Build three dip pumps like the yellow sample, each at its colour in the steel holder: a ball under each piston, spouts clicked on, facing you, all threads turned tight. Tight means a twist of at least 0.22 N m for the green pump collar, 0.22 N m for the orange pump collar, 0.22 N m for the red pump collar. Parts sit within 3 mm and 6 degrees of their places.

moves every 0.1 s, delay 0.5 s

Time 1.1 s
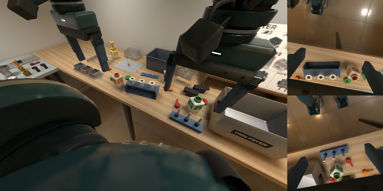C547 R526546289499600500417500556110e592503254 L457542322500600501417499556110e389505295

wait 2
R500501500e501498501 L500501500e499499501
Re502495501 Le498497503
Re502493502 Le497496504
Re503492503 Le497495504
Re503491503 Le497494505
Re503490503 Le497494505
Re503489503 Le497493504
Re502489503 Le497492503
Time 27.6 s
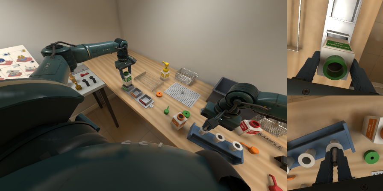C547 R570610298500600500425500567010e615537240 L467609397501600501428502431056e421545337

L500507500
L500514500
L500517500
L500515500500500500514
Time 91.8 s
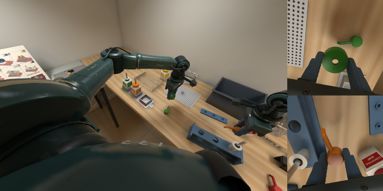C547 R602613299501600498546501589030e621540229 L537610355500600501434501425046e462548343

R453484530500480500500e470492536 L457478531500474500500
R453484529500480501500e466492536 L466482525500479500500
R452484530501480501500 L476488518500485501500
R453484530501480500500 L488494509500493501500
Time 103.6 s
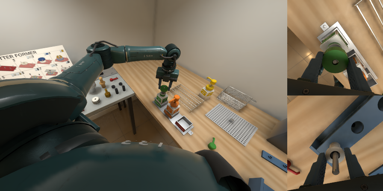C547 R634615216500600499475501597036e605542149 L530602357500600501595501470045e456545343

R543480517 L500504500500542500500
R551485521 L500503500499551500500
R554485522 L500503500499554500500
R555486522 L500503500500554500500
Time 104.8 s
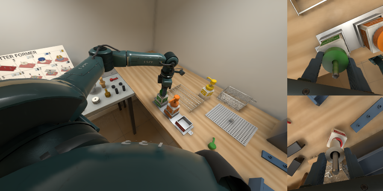C547 R676589232499600499475501597036e622537180 L529611358499600501472500404045e456547343

L500503499499554500500
L500503499499554500500e500498500
L500503499499554500500
L500503499499554500500
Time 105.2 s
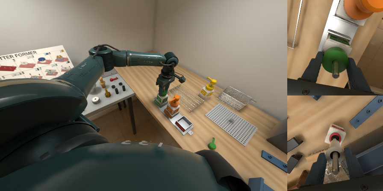C547 R677589232500600499475501597036e622537181 L529611358499600501412500453045e456547343

L500503499500554500500
L500503499500554500500
L500503500499551500512
L500503500499532500500
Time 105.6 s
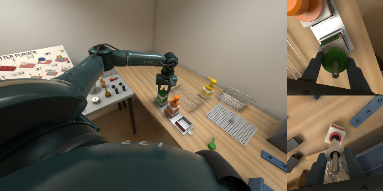C547 R677589233500600499475501597036e622537181 L530611358499600501405499531045e456546343

hold
hold
hold
hold
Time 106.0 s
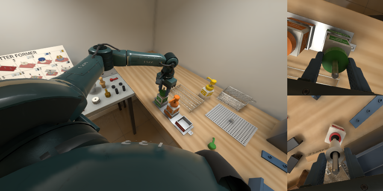C547 R677589233500600499475501597036e622537181 L530612358500600501456499590046e456546343

hold
R501514500 L500500500500477500500
R501527500 L500500500500454501500e500497500
R500525500 L500500500500447501500
R500517501 L500499500501446500500
R500511500e500499501 L499500500501445500500
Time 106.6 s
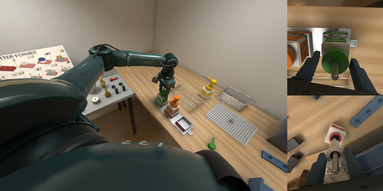C547 R677589232500600499475501597036e622537181 L530612357500600501465499594057e456547343

R500510500501500500500 L499500500500445500500
R500513500 L501500500500445500500
R500517500 L500501499500445500500
R500517501 L500500500500446500500
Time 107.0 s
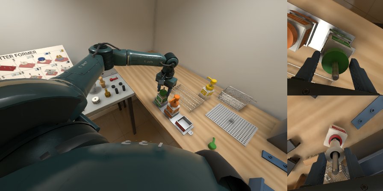C547 R677598232500600499475501597036e622539181 L530612358499600501416499554057e456546343

R500517500 L500500500500446501500
R500517500 L500500500500446501500
R500517500 L500500500500445500500
R500510500 L500500500501445500500
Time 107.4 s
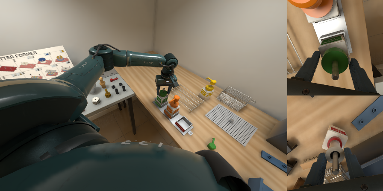C547 R677605232500600500475500597036e622541181 L530613357499600501404499473057e456547343

L500500500501445500500
L500500500500445500500
L500500500500446500500
L500500500500446501500
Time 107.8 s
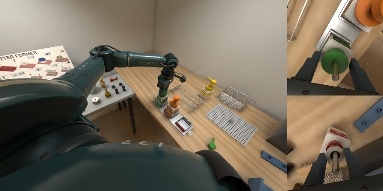C547 R677612233500600500475500597036e623543183 L529613357499600500454500411057e456548343

L500500500500445501500
L500500500500446500500
L500500500501446500500e500498501
Re501499500 L500500500501446501500
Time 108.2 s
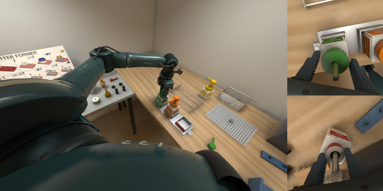C547 R677614232500600500475500597036e623543183 L530613357499600500535500406057e456549343

L500500500500445500500
L500500500500445500500
L500501500500445500500
L500500500500445500500
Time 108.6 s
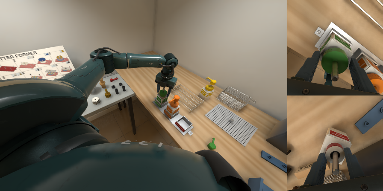C547 R677614232500600500475500597036e623543183 L529612357500600500592500462057e456549343

L500500500500446501500
L500500500500446501500
L500500500500449500500
L500500500500468500500
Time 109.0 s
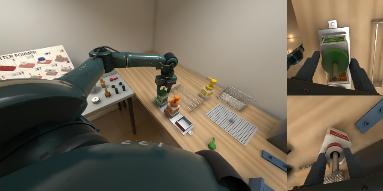C547 R677613232501600500475500597036e623542183 L530612357500600501590500543057e456549343

L500500500500489500500
hold
L500500500500500500483
hold
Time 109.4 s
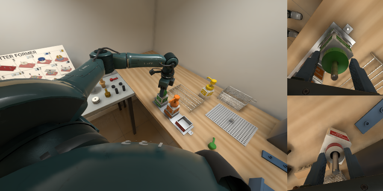C547 R677613233501600500475500597036e623542183 L530612357500600501530500595057e456551343

hold
hold
hold
hold
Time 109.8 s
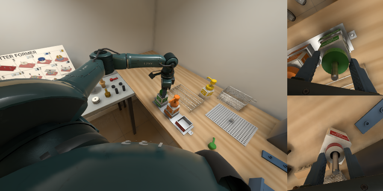C547 R677613233501600500475500597036e623542183 L530612357500600501512499599056e456551343

R500500500500501500513
hold
hold
hold
hold
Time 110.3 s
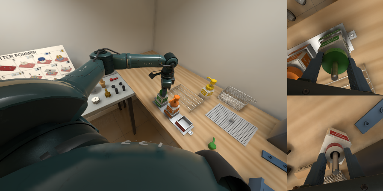C547 R677613233501600500475500597036e623542183 L530612357500600501512499599045e456551343

hold
R500493500500504500500 L500500500500523500500
R500486500500509501500 L500500500500547500500
R500482500500517501500 L500500500500555500500
R500480499499524500500 L500500500500554500500
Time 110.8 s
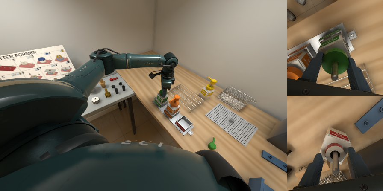C547 R677613233501600500476500597049e623542183 L530612357500600501512499599045e456551343

R500479499499528500500 L500500500500554499500
R500479500500528500528 L500500500499555499500
R500484500500522500500 L500500500500555500500
R500489500500515500500 L501500500500555500500e500495500
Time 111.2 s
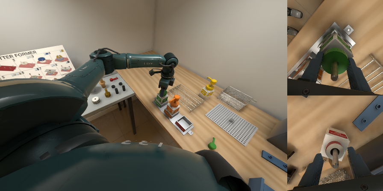C547 R677608233500600500490500600049e623541182 L530612357499600501562500578045e456550343

R500495500500507500500 L501500500500554499500
L501500500499554499500
L500500500500555500500
L500500500500555500500
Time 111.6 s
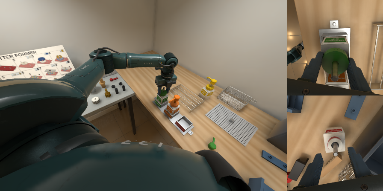C547 R677599233500600499529501596058e623539181 L529612357499600501600501507045e456550343

L500500500499555499500
L500500500499555499500
L500500500500555499500
L500500500500555500500
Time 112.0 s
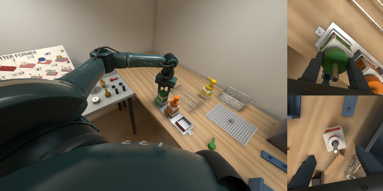C547 R677599232500600499535501594077e622539181 L530613357499600501573501432045e457549343

L500500500499555500500e502494501
L500500500499555500500
L500500500500555500500
L500500500500555500500
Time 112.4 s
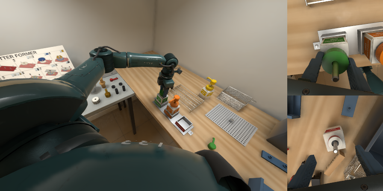C547 R677599233500600499535501594077e622539181 L529613357499600501499501400045e456549343

L500500500500555500500
L500500500500554500500
L500500500500554500500
L500500500499555500500
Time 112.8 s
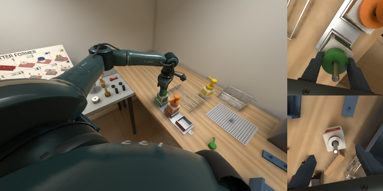C547 R677598233500600499535501594077e622538181 L529612357499600501425500433045e457546343

L500500500500555500500
L500500500500555500500
L500500501500554500500e500496500
L500500501500551500512
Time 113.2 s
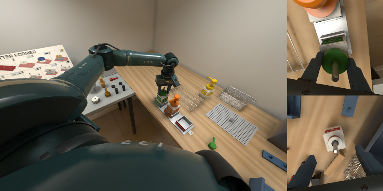C547 R677598233500600499535501594077e622538181 L530612357499600501400499510045e457546343

L500500501500532500500
hold
hold
hold
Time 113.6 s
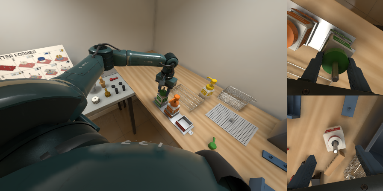C547 R677598233500600499535501594077e622539181 L529612357499600501440499580045e457546343

hold
R500512500500501500500 L500500499500478500500
R500524499 L500500499500456500500
R500529499 L500501500500449500500
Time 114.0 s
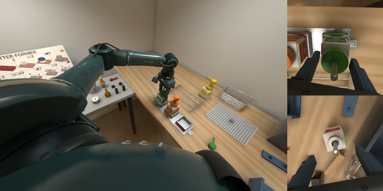C547 R677598233500600499535501594077e622539181 L529612358499600501465499594057e457546343

R500529500 L500500500501448500500
R500528500500501500500 L500500500500448500500
R501527500 L500500500500448500500
R501525500 L500500500500447501500
R500521500e501502505 L500500500500448501500
